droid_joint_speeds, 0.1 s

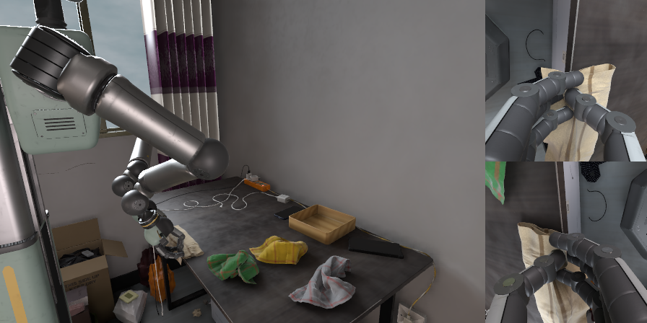R joints 55 13 -122 113 -74 -74 11, 293 -51 757, 46 6 -88, -88 -9 -47, 0, tips 0 -10 145, 23 -8 143, 0 6 149, -23 -7 143. L joints 53 34 -126 123 -33 -83 -22, 272 142 757, 46 4 -88, 88 10 47, 0, tips 0 8 145, 23 8 143, 0 -9 149, -23 3 144. Torso joints 812. Base. Camera 146 -873 1255, 43 87 -23, 89 -45 -4

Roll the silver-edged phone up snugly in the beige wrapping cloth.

[-0.18, 0.10, 0.18, -0.01, -0.06, -0.13, -0.15, 1.00, 0.000, 0.000, 0.000, 0.000, 0.000, 0.000, 0.000, 0.000, 0.000, 0.000, 0.000, 0.000, 0.02, -0.02, -0.07, 0.02, 0.01, -0.03, 0.05, 1.00, 0.000, 0.000, 0.000, 0.000, 0.000, 0.000, 0.000, 0.000, 0.000, 0.000, 0.000, 0.000, 0.008, 0.000, 0.000, 0.00]
